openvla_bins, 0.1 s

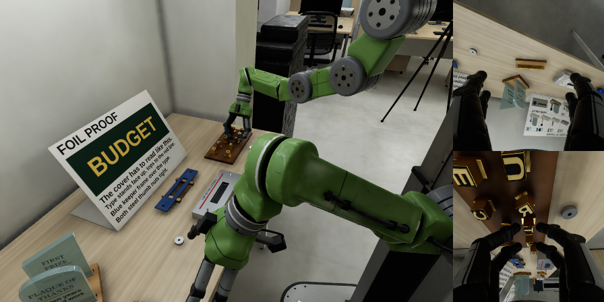R 36 -58 1147, -21 97 13, 90 24 -37, 23, tips 18 -19 147, 18 20 147, -18 20 147, -18 -19 147. L -47 206 463, -46 73 50, 1 57 -82, 126, tips 18 74 147, 18 -74 147, -18 -74 147, -18 74 147. Base. Camera 1478, -1 -82 -57

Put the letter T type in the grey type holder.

128 128 128 128 128 128 26 128 129 128 128 128 128 128 128 128 128 128 128 128 128 128 128 128 128 255 128 128 128 128 128 128 128 128 128 128 128 128 128 128 128
